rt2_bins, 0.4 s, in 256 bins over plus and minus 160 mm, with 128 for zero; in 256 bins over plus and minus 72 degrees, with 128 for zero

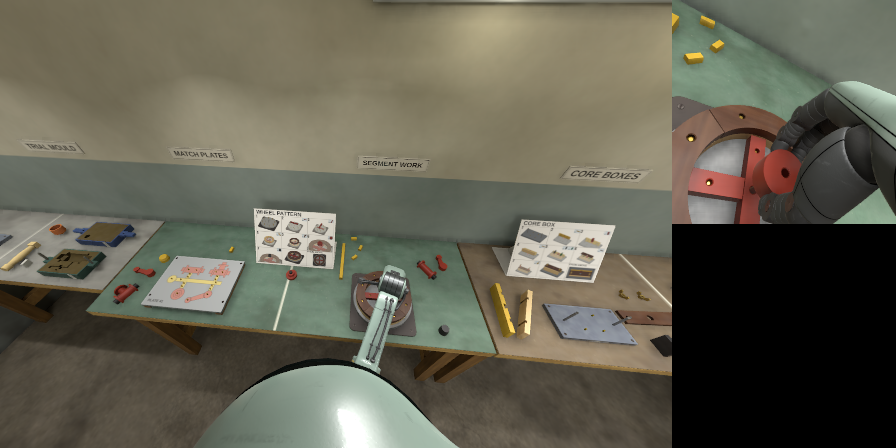R 535 -281 122, 0 0 -100, 83 -56 0, 41, tips 19 25 149, 32 84 150, 7 85 150, -14 52 67. Base. Head -9 45. Camera 111 -12 955, 70 -11 -71, -15 -99 0

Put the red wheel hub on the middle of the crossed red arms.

0 128 129 122 128 128 128 198 128 128 128 128 128 128 128 128 128 128 128 128 128 128 128 128 128
